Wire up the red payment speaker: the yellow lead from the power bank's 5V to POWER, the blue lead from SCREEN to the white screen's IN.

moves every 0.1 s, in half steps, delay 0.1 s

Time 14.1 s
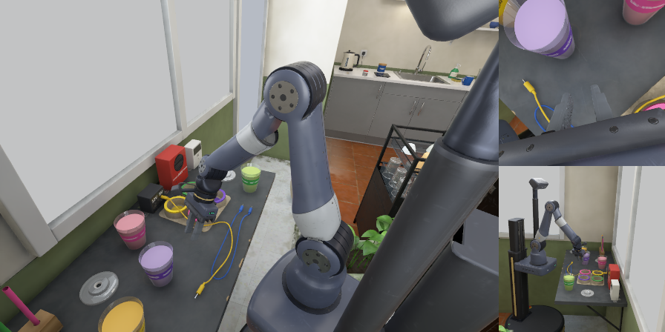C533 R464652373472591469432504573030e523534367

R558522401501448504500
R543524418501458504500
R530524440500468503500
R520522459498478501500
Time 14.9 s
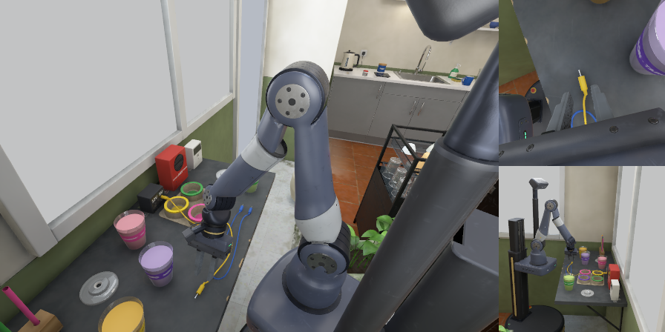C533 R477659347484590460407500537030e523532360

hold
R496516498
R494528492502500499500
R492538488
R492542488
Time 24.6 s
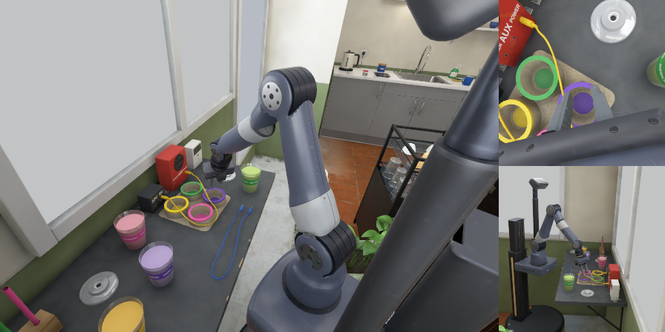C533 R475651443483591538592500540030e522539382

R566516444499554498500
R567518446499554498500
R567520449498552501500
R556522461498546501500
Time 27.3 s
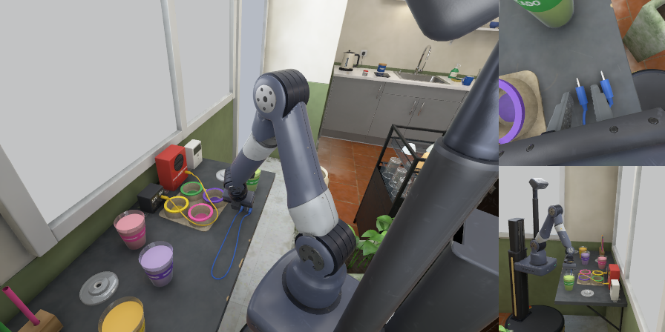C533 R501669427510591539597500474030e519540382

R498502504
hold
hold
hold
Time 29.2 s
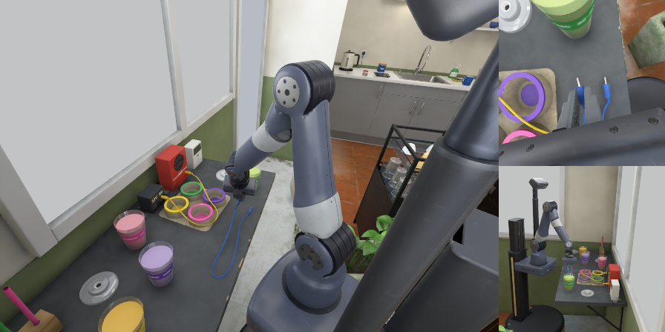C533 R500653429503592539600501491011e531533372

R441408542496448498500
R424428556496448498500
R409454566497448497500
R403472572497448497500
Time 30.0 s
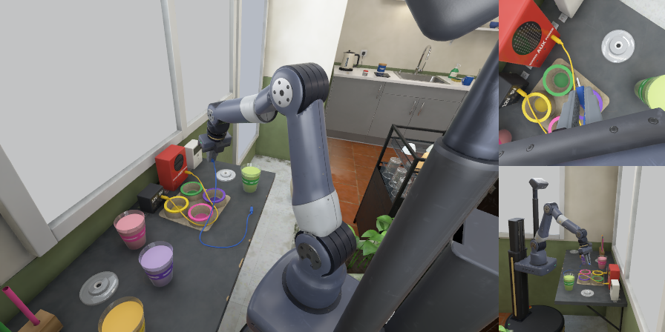C533 R467627452479594526579500562011e526537381

R431542511499460498500
R436574489499458498500
R440596475499454498500
R445602473500454497500
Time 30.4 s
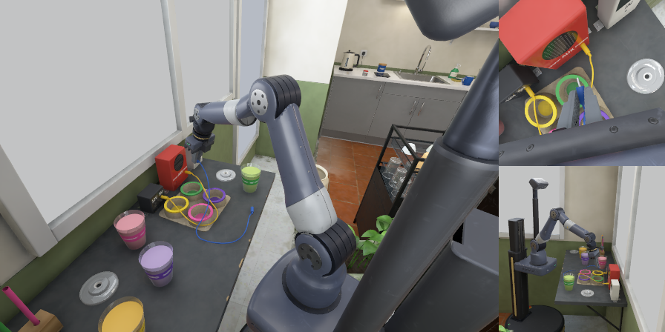C533 R451635455474595517556500583011e515546391

R453592482500462497500
R459576492499472498500
R469554500500484500500
R480532504
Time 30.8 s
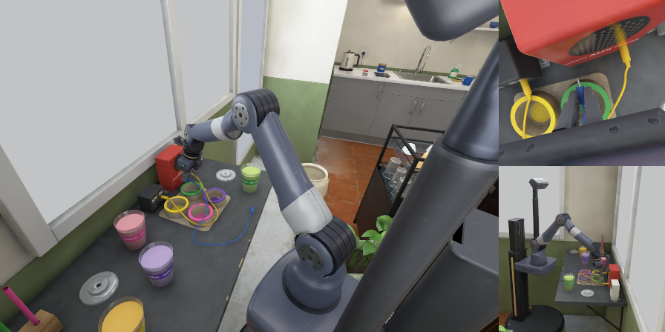C533 R440655451472596508529500596011e506556397

R488516505
hold
R500504503
R501504504
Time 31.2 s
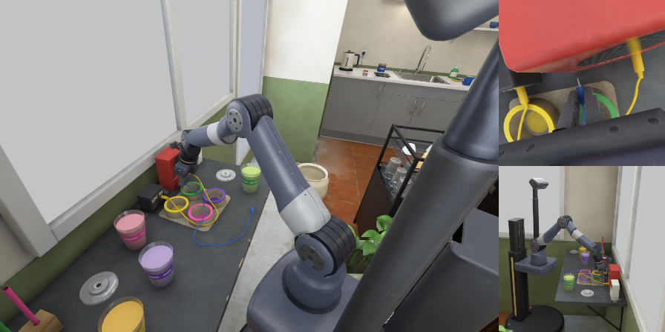C533 R437659451471595509527499596011e503559398

hold
hold
R498508513497500500500
R496510520497498500500
R493510519
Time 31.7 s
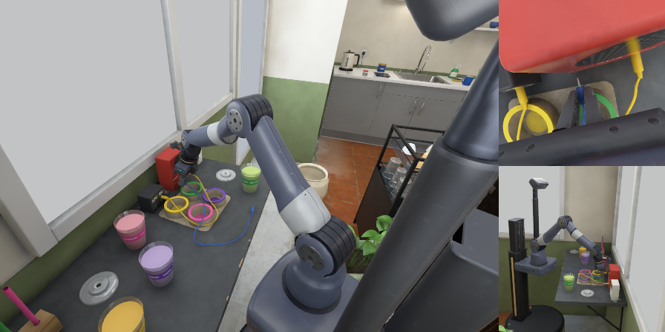C533 R437659452472596508527500596011e503560399

R488506510
R485504507
R484504506
R490504506500500503500
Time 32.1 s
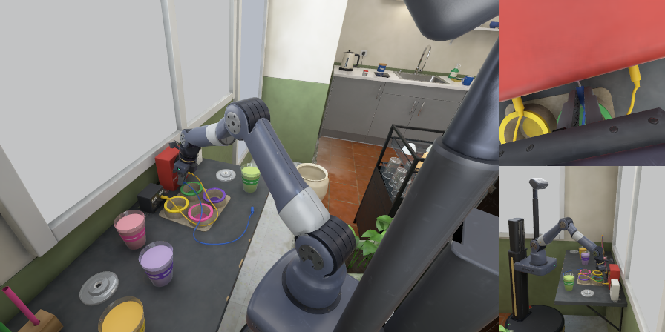C533 R435660454472596507526501596011e501562401

R491504505501500504500
R494504505502500506500
R494504505502500506500
R492504506501500507500
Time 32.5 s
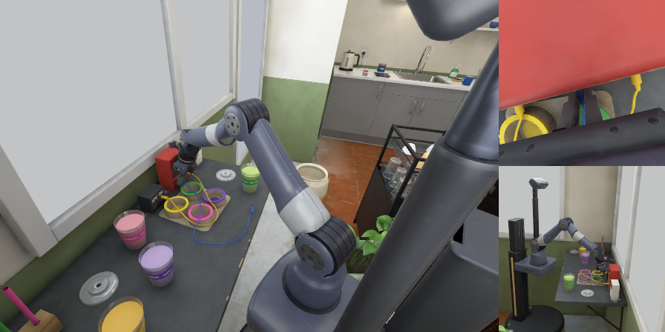C533 R434660454470595508526500596011e501563401

R492504506501500507500
R494504505502500506500
R495504504502500506500
R494504505502500506500
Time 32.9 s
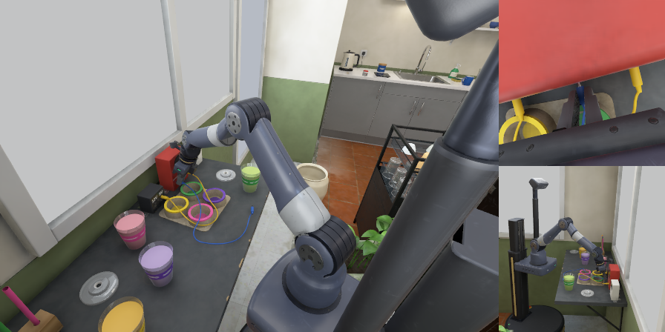C533 R434660455466594509526501597011e502562401

R493504504501500507500
R490504506
R485504507501500504500
R478504508
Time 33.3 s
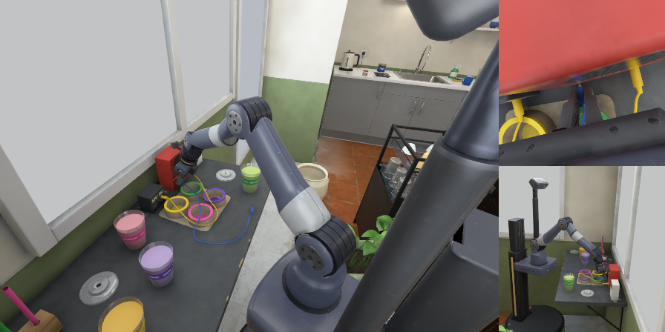C533 R433660455463592509526501597011e503562401

R475504508
R480504507
R481504508
R487504506
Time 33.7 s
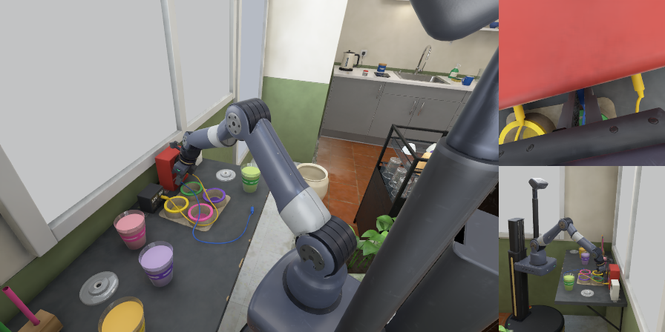C533 R432661455463592509526501596011e502563401

R492504506
R495504504
R500504503
hold
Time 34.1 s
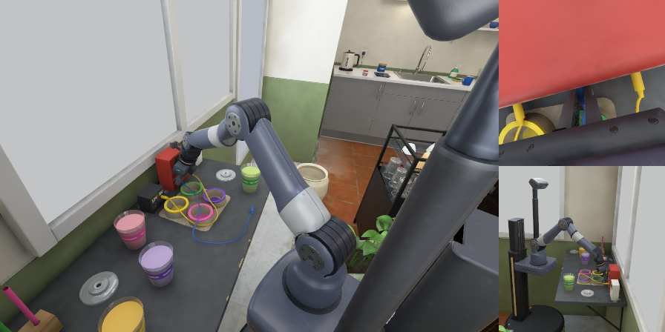C533 R432661455462592510526501596011e502562401

R501504502
hold
hold
R501504502499500498519
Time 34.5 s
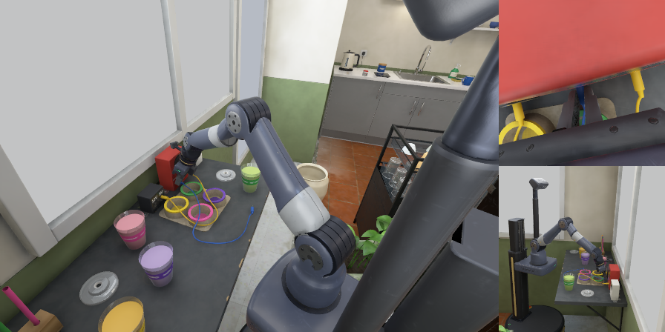C533 R432661455461592510526500596011e502562401

hold
hold
R498502504
hold
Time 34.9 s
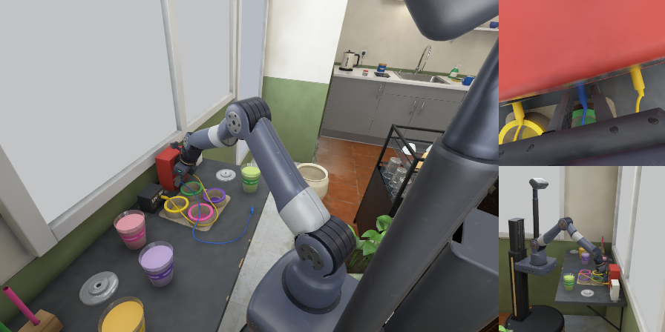C533 R433661455462592510526501596030e502562401

hold
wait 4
R500506503
hold
hold
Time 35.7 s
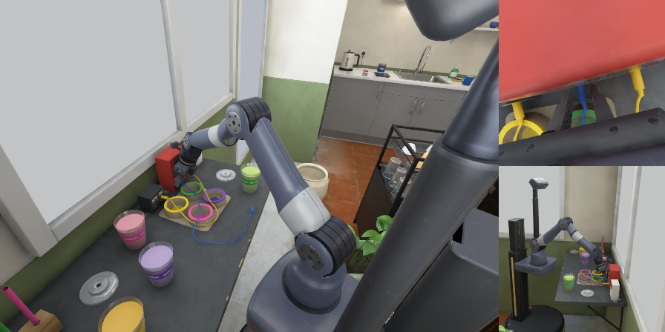C533 R433661455462592510526501596030e502562401

hold
R506488500
R519470497500502500500
R545458488500514500500
R570460477500528500500
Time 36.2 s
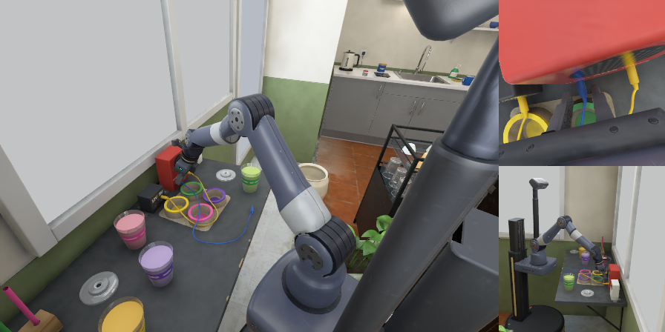C533 R436656454462592511528500596030e504559399

R589470466501538502500
R603484460500546500500
R610496456500550500500
R610502456500550500500
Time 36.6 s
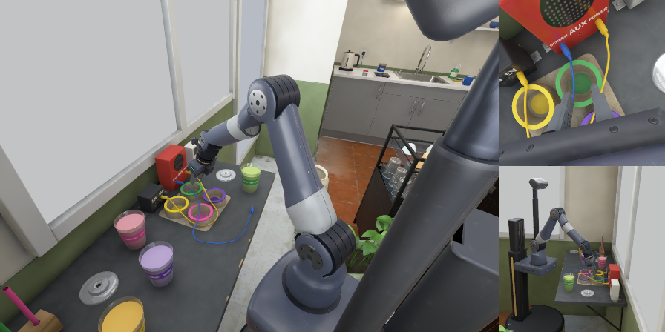C533 R456650445466591523556500583030e516544389

R610506456500552500500
R606510457500554500500
R606514457500554500500
R607516459500552500500
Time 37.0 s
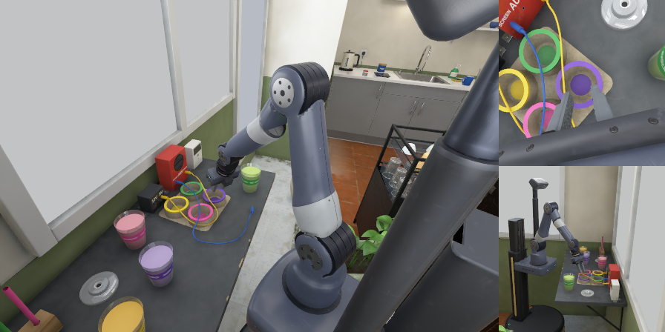C533 R480651434477591535584500555030e527535377

R610518459500552500500
R607520462499552498500
R587522473499546498500
R567524483500538500500
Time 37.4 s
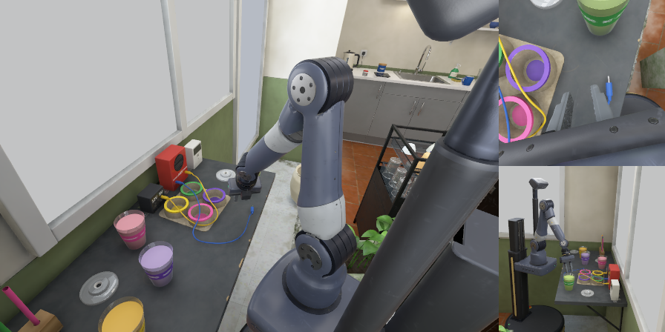C533 R503655424492591541598500520030e535531369

R546524492500526500500
R527520498500516500500
R513512502499508498500
R505504503
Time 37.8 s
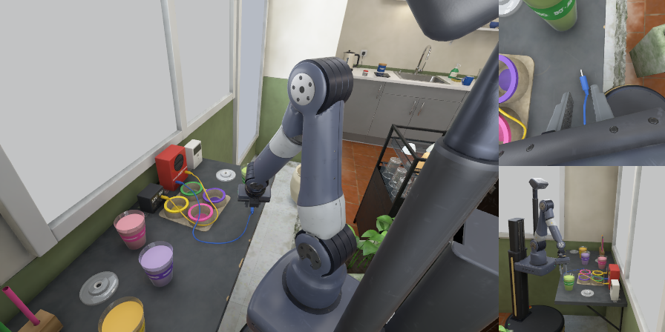C533 R511659421498590543600500503030e535531370

R501502504
R500502503500500500500
R498502504
hold
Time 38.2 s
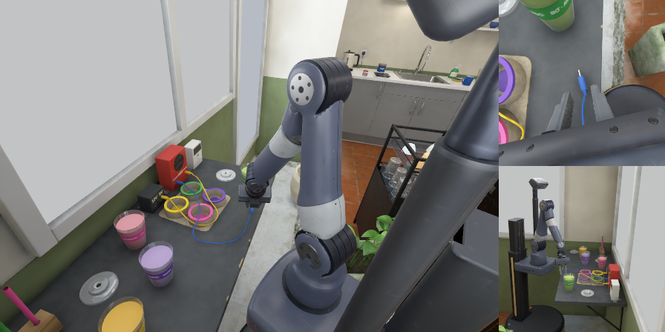C533 R512659421499591542600500502030e535531371

hold
hold
R501500504
R501498504
hold
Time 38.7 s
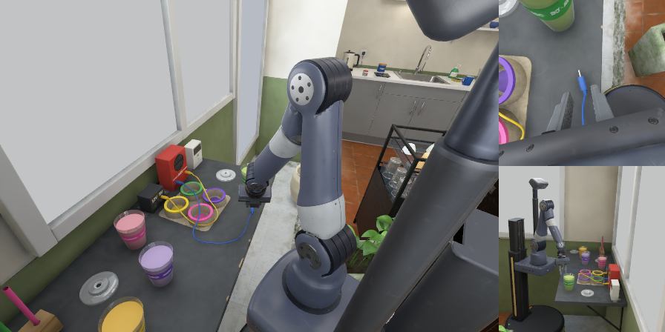C533 R512659422499591542600500502030e535531371

R498500504
hold
hold
R499514508
R499526514
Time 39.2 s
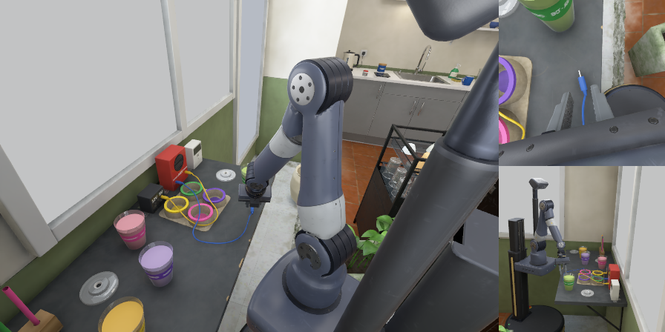C533 R512659422499591542600500502030e535531370

R500536518
R500540521500502500500
R500534518
R498522513
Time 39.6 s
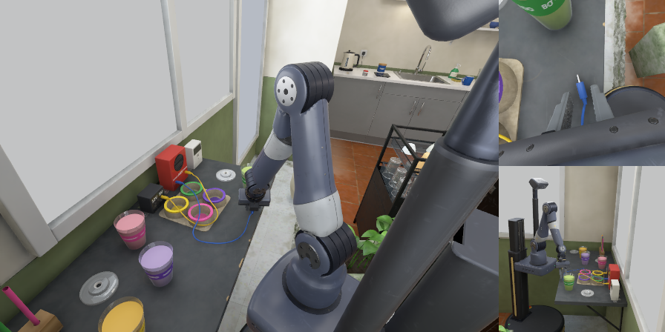C533 R512667425500591542600500501030e529535379

R498510507
R500504506
hold
hold
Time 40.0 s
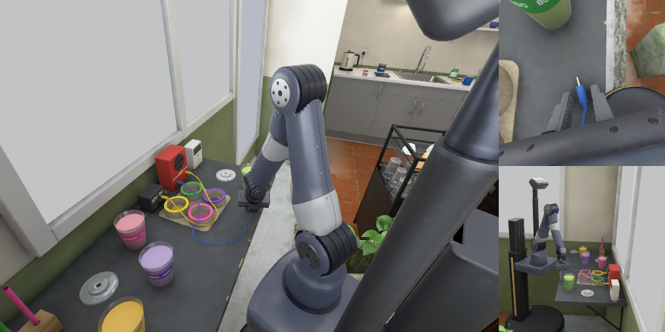C533 R512669426499590543600500501030e527537382

R500500503500500500470
hold
hold
hold
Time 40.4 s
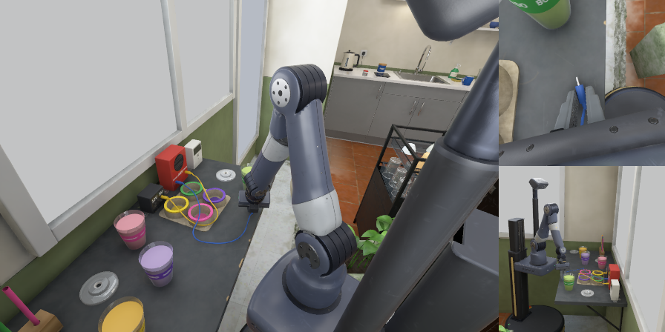C533 R512669426499590543600500501012e527537382

hold
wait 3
R498482504500498500500
R500460506500494500500
R500442506500490497500
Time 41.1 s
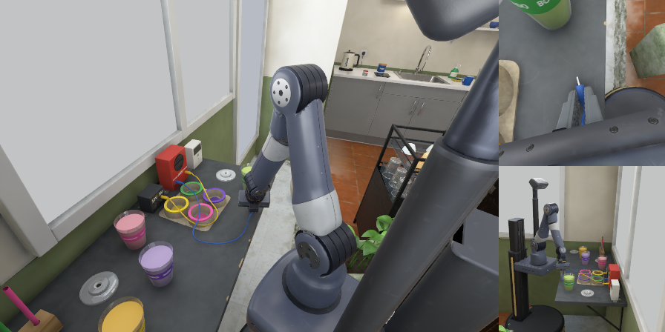C533 R512667426499590543600500502011e528536381

R495430507500488497500
R491418508500484497500
R489408509500480497500
R486398512499478496500
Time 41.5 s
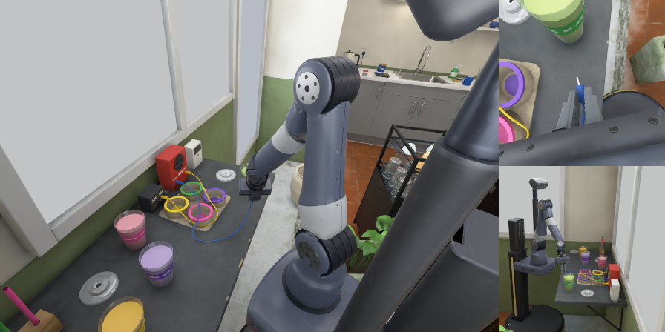C533 R511652426497590543599499511011e539530367

R480388514499476496500
R474386519500474494500
R470386523502472496500
R459392532502472496500
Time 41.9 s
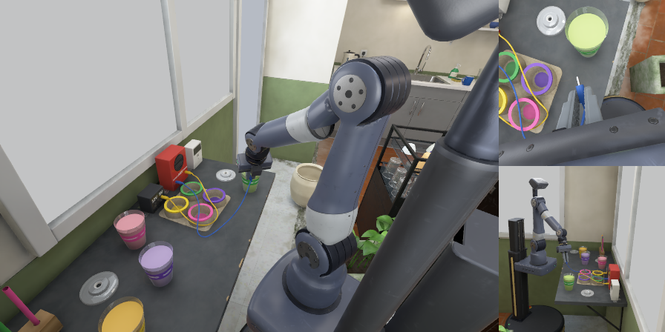C533 R507628429492590542596495528011e550527351

R451402544502474496500
R439428567502474496500
R432452587502474496500
R431470601502474496500
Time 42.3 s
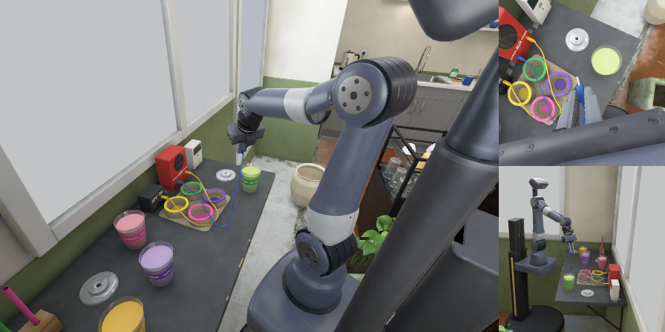C533 R497606438486590541588492547011e549527352

R435480605503474497500
R434486611506474498500
R436490610506474498500
R435504605503474497500
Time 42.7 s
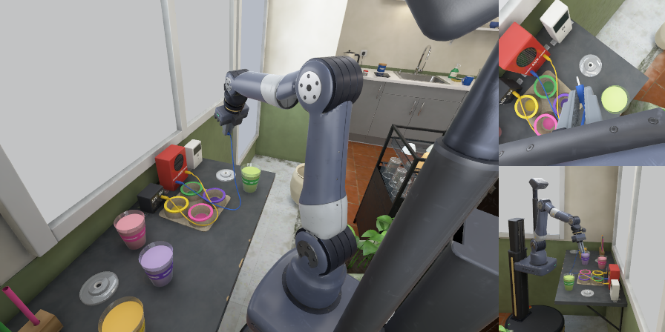C533 R482600460481590539577489563011e537531372

R438524597503476497500
R448558584504476499500
R456588572504476499500
R464604557504476499500
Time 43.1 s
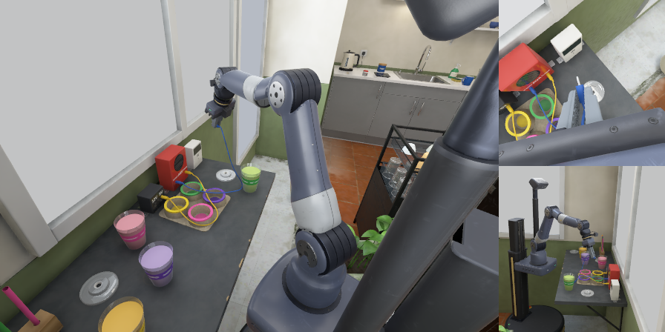C533 R470606481475590536562486577011e526542392

R469616547506474498500
R472620542507474499500
R473620539504474499500
R470616536504476499500
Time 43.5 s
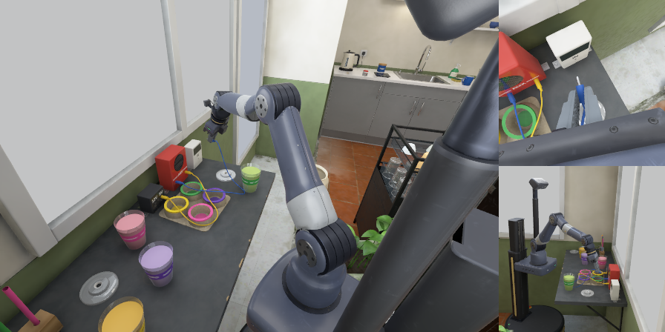C533 R463629491470589534546482587011e520554405

R469614534504476499500
R468598530503480500500
R468576524503486500500
R472552516
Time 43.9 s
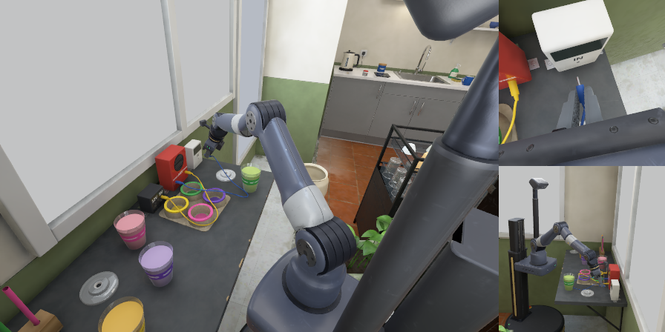C533 R456652498465589530530480593011e514569416

R479534512500498500500
R491516508
R497508505
hold
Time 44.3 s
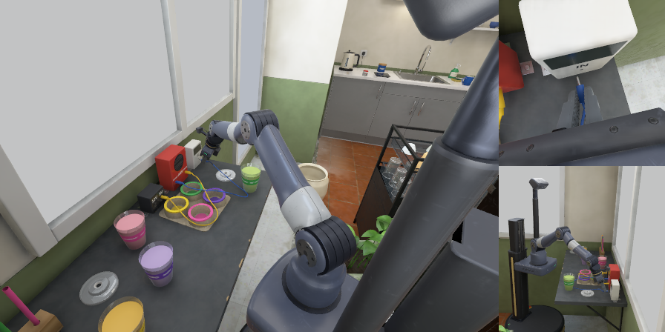C533 R452660500464588530527479594011e511576419

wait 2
R498506504
hold
R498506504
hold
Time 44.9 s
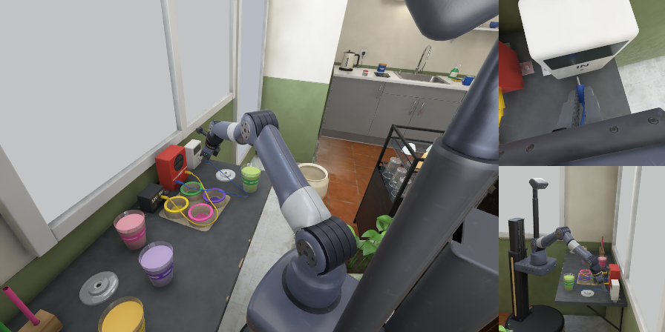C533 R452660500464588530527479594011e511576419

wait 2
R499502514
R498502523
R493504519
R488502513
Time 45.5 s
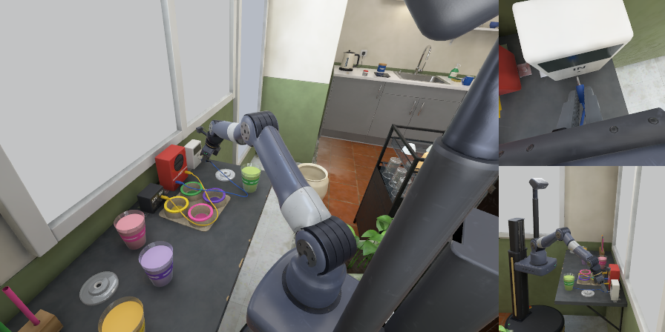C533 R452660502464588530527479594011e511578420

R484502509
R481504508
R479504510
R478504511
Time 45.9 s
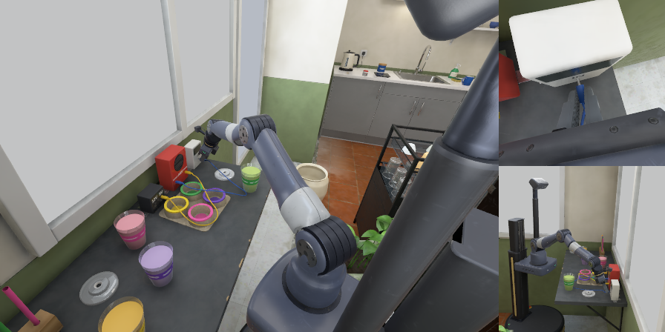C533 R449660503464589529527479594011e509581421

R477504509
R475504511
R478504511501498502500
hold
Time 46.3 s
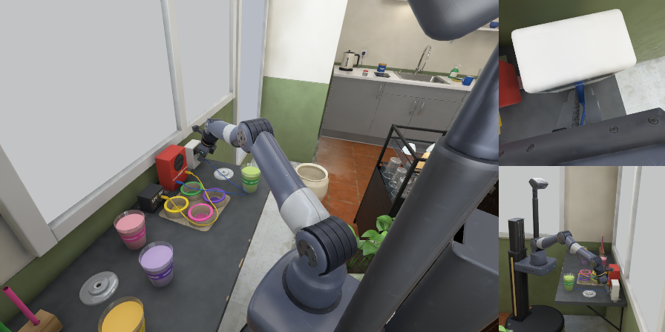C533 R447660504465589529527480594011e508584421

R488504508
R492504506
R497504505
R500504503
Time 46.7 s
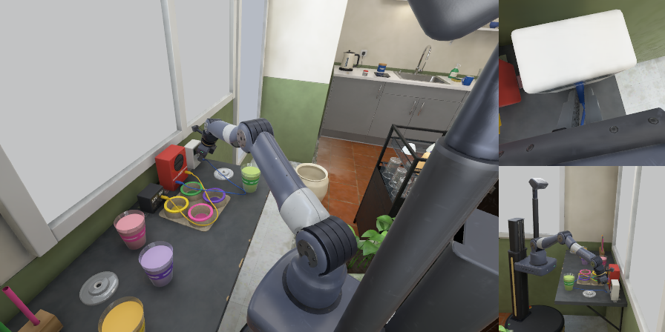C533 R447660504465589529526479594011e508584421

R500504503
R500504503
hold
R500504503500500500500
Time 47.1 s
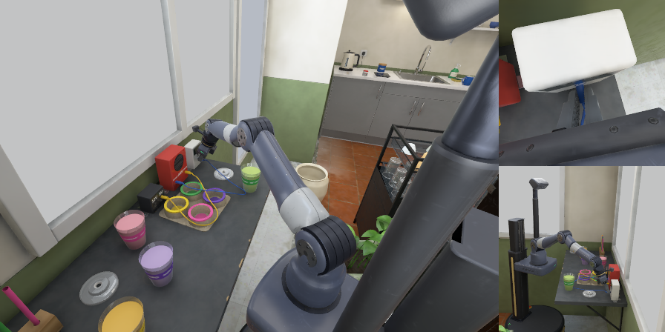C533 R447660504464588530526479594011e508583421

hold
hold
R500504503499500498519
hold
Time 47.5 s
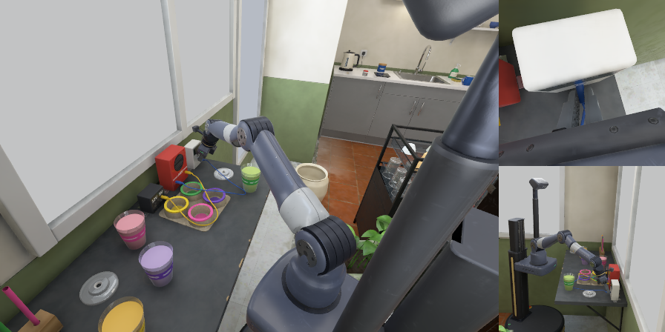C533 R447660504464588530526479594012e508582421

hold
hold
R501502504
R506490500
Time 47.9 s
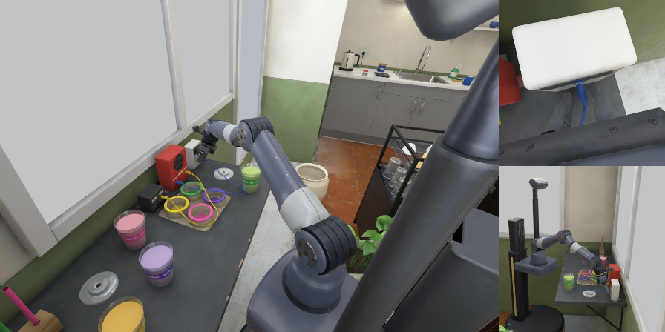C533 R447660504464589530526479594030e508583421

R512474495498500501530
R521452490
R529436488500500500500
R536428487
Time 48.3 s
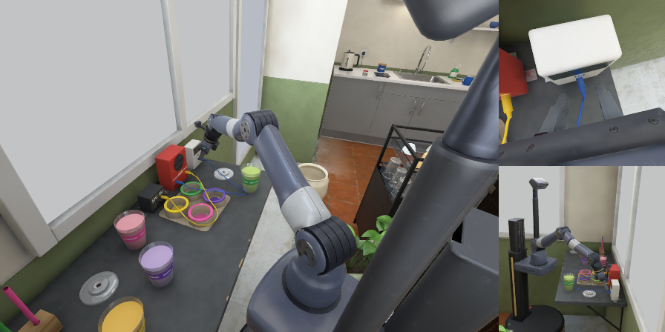C533 R451652501464588530526479594048e511576419

R541428489
R537436495
R530448495
R523464499
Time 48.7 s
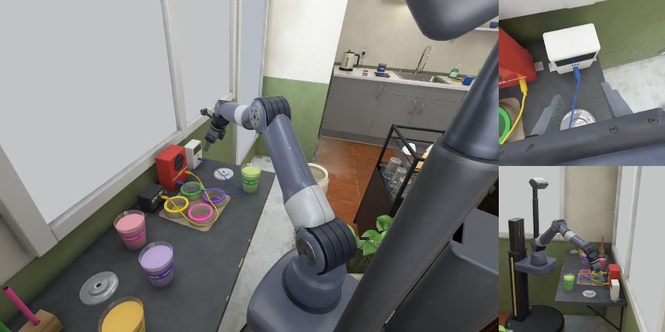C533 R460636498464588530526479594060e517563413

R514480501
R505492503
hold
hold
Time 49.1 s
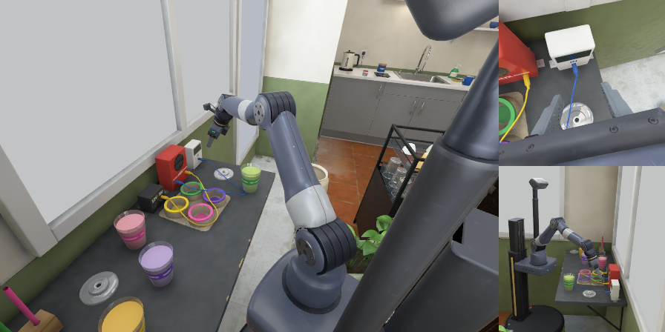C533 R462632497464588530526479594060e520559411

hold
hold
hold
hold
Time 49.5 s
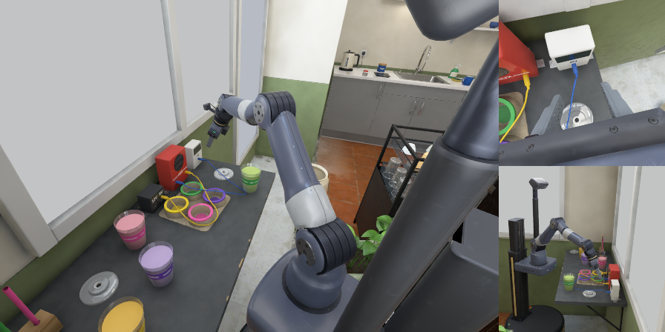C533 R462632497464588530526479594060e520559411

hold
hold
hold
hold
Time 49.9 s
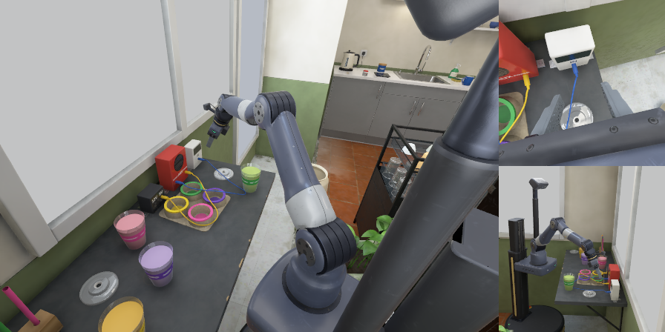C533 R462632497464588530526479594060e520559411

done
